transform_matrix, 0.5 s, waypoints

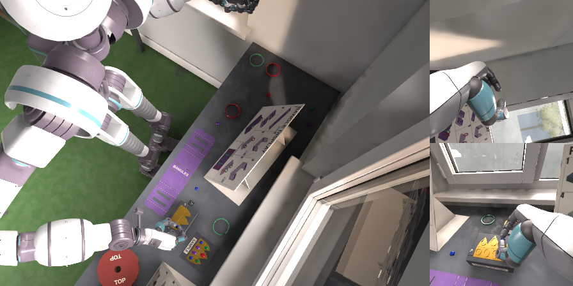R 353 -389 67, 22 51 -83, 92 -39 0, 0, tips 24 42 133, 27 69 136, 9 55 85. L 378 366 432, 44 -83 34, -90 -42 13, 12, tips 24 -36 133, 26 -81 135, 9 -54 93. Camera 513 -391 1420, -9 26 -96, 96 29 -1
right matrix: 0.324 0.920 0.222 0.353 0.764 -0.393 0.512 -0.389 0.558 0.003 -0.830 0.067; gripper: 0.000; thumb: 0.024 0.042 0.133; index: 0.027 0.069 0.136; middle: 0.009 0.055 0.085
left matrix: -0.034 -0.899 0.437 0.378 0.366 -0.418 -0.832 0.366 0.930 0.132 0.343 0.432; gripper: 0.012; thumb: 0.024 -0.036 0.133; index: 0.026 -0.081 0.135; middle: 0.009 -0.054 0.093

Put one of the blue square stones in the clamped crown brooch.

right matrix: 0.325 0.919 0.222 0.326 0.763 -0.394 0.513 -0.387 0.559 0.003 -0.829 0.054; thumb: 0.024 0.046 0.132; index: 0.028 0.066 0.134
left matrix: -0.034 -0.898 0.438 0.377 0.364 -0.419 -0.832 0.366 0.931 0.131 0.341 0.432; gripper: 0.011; thumb: 0.024 -0.035 0.133
